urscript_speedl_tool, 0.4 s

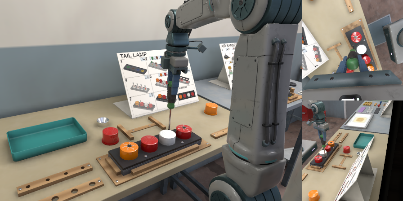R 90 278 756, 0 100 1, 27 1 -96, 31. Base. Camera 1351, 2 40 92, 100 -6 0

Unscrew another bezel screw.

speedl(in_tool([0.004, 0.006, 0.000, 0.01, 0.01, -2.20]), a=5)
rq_move(254)
set_base([0.000, 0.000, 0.000])
